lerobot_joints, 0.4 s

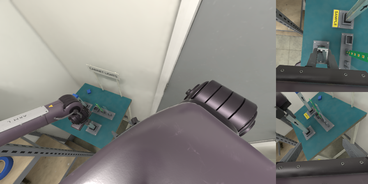R joints -2 43 -91 128 74 -34 -152, 283 -67 183, 75 20 -63, -1 -95 -32, 110. L joints 85 19 -116 97 -70 -29 19, 473 99 163, 33 18 -93, 49 -87 0, 23. Torso joints 895. Base. Head -39 56. Camera 109 -45 793, 43 -35 -83, -63 -77 0
{"right_j1.pos": -2.4, "right_j2.pos": 42.5, "right_j3.pos": -91.4, "right_j4.pos": 128.2, "right_j5.pos": 74.0, "right_j6.pos": -34.4, "right_j7.pos": -152.0, "right_grip.pos": 100, "left_j1.pos": 84.7, "left_j2.pos": 18.9, "left_j3.pos": -115.6, "left_j4.pos": 97.3, "left_j5.pos": -70.3, "left_j6.pos": -29.3, "left_j7.pos": 19.1, "left_grip.pos": 21, "t1.pos": 895.0, "forward.pos": 0.0, "left.pos": 0.0, "turn_left.pos": 0.0, "pan.pos": -39.3, "tilt.pos": 56.5}

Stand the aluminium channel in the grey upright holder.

{"right_j1.pos": -2.4, "right_j2.pos": 42.5, "right_j3.pos": -91.4, "right_j4.pos": 128.2, "right_j5.pos": 74.0, "right_j6.pos": -34.4, "right_j7.pos": -152.0, "right_grip.pos": 100, "left_j1.pos": 84.6, "left_j2.pos": 18.9, "left_j3.pos": -115.5, "left_j4.pos": 97.1, "left_j5.pos": -70.2, "left_j6.pos": -29.1, "left_j7.pos": 18.9, "left_grip.pos": 34, "t1.pos": 895.0, "forward.pos": 0.1, "left.pos": -0.1, "turn_left.pos": 0.0, "pan.pos": -39.3, "tilt.pos": 56.5}
